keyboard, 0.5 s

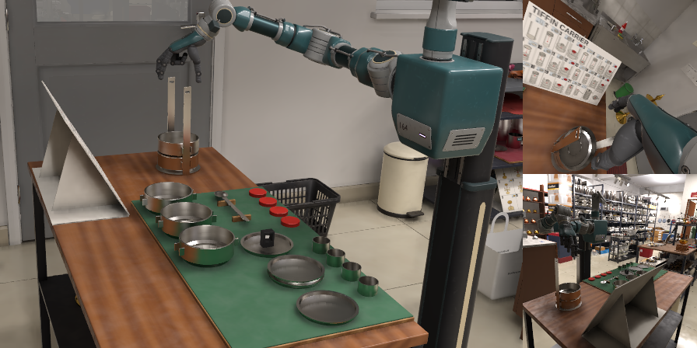R -212 448 2018, -6 100 1, -100 -6 -4, 94, tips 15 -7 124, 24 101 125, 6 104 125, -10 40 66, -21 39 60. Base. Camera 737, 2 34 94, 100 -5 0

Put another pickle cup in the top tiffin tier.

> d47 r15 s99 q6 x38 thumb 0 11 0 index 0 -14 0 middle 0 -18 0
